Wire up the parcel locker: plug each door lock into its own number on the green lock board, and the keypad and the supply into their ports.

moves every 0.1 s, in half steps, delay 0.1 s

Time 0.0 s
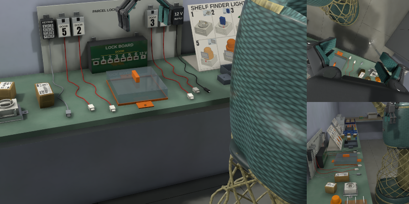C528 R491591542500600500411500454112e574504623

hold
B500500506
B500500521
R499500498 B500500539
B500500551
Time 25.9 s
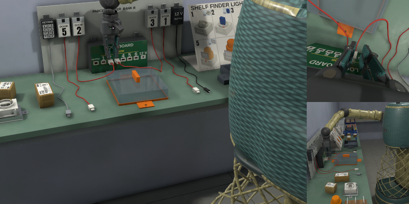C528 R454663681499600500403500477032e570573681

R483482428499586498500e471448469
R484494433500590500500e472458471
R485500434500590500500e472466471
R485500434498592501500e471466469
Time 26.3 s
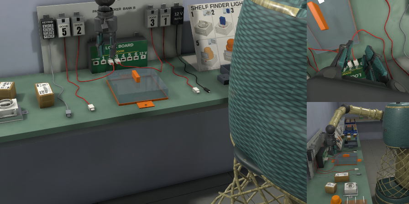C528 R451660667500600501406500533036e565565676

R484500433498592501500
R484500433498590501500
R485498434500592500500
R485500432499594498500
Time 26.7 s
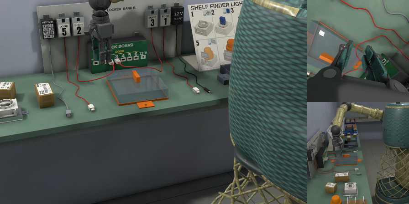C528 R447660653500600500449499586036e558557669

R484500430498594501500
R485500432498594501500e463460448
R484500430500596500500
R483502428500598500500
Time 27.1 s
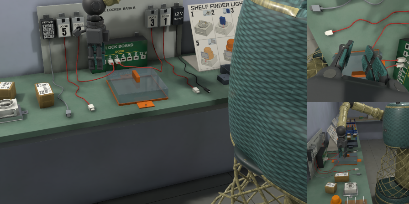C528 R444660638500600500518500598036e550549659

R484510426500598500500
R484524426498596501500
R484538430498580501500e453486431
R486546443500548500500
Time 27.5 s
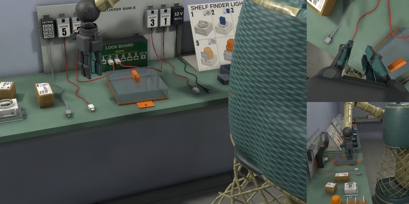C528 R440663622500600500580500561036e540542644

R490546458500522500500
R495536476
R499520491
R500508497
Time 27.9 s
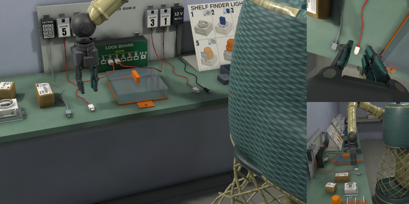C528 R437672612500600500592500540036e533544636

hold
hold
hold
R501514502500498500489
